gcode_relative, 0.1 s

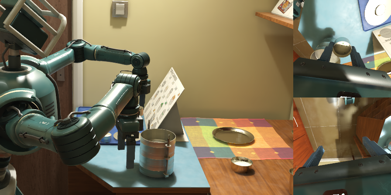R 332 -259 275, 1 1 -100, 0 100 1, 110. L 498 255 224, 0 1 -100, 70 72 1, 47. Base. Camera 91 -1306 797, 26 92 -31, 97 -26 5

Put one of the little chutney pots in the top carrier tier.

T2 G91 G1 X7.2 Y-20.5 Z1.5 A0.0 B0.0 C0.2 S36.7
